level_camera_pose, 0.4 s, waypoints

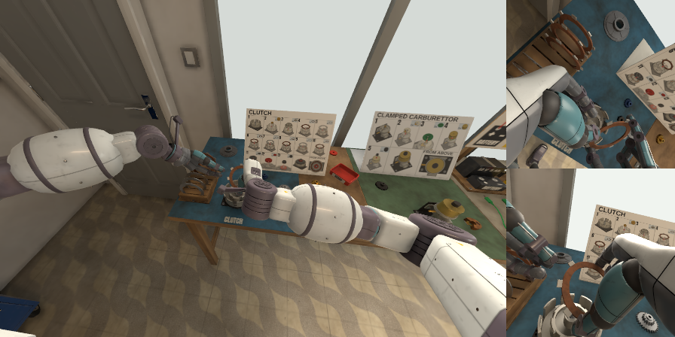R -41 518 447, -29 87 40, 24 -33 91, 70, tips 22 -2 153, 22 122 155, 9 56 79. L -133 479 459, 90 43 -10, 32 -80 -51, 15, tips 21 -40 153, 29 -76 155, 5 -75 155. Base. Head 6 46. Camera 646, 0 72 70, 100 0 0
R490630362471587540524467591070t500500500i500500500m500500500 L467620365590543490532420449015t500500500i500500500m500500500 B500500500 E500500

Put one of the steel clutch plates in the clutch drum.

R489630361475592529513473595054t501514501i500488502 L455619367582555486530437428013t500499500i500501500m500501500 E499500
